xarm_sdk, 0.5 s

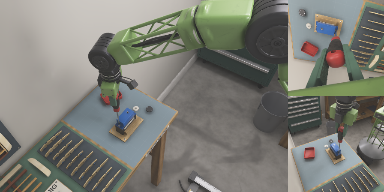R 927 32 1097, 0 -1 -100, -24 97 0, 31. Base. Camera 599 541 1886, 24 -57 -79, -93 -37 -1
arm.set_servo_cartesian([926.7, 31.9, 1097.5, -179.8, -0.3, -166.0])
arm.set_gripper_position(251)
base.move(0.0, 0.0, 0.0)

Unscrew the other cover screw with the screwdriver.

arm.set_servo_cartesian([926.6, 31.7, 1093.0, -179.9, -0.4, -165.8])
arm.set_gripper_position(0)
base.move(-0.1, 0.1, 0.0)
